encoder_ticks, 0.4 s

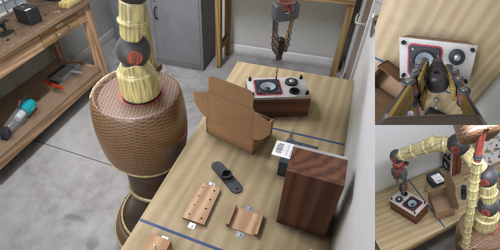R joints -36 10 26 87 0 58 -85, 497 342 271, 0 -1 -100, 86 51 -1, 29. Torso joints 290. Base. Camera 692 -876 935, -35 66 -66, 91 41 -7
1635,2159,2345,3034,2045,2703,1086,29,290,0,0,2048

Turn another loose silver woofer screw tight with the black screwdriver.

1635,2166,2350,3033,2045,2694,1045,21,290,0,0,2048
